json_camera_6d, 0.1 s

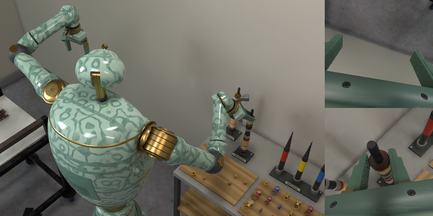R 416 40 1749, 76 33 55, 22 67 -71, 31. L -413 -275 1821, 2 72 69, -84 -37 40, 110. Base. Camera 1536, -1 -72 -69
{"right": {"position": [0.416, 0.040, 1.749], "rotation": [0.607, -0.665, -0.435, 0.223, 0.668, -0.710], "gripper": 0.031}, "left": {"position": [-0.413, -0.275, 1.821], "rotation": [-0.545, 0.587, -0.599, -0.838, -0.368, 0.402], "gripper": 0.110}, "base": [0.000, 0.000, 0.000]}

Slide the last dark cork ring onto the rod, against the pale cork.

{"right": {"position": [0.417, 0.048, 1.758], "rotation": [0.623, -0.663, -0.416, 0.228, 0.662, -0.714], "gripper": 0.021}, "left": {"position": [-0.411, -0.275, 1.822], "rotation": [-0.545, 0.586, -0.600, -0.839, -0.369, 0.401], "gripper": 0.110}, "base": [0.000, 0.000, 0.000]}
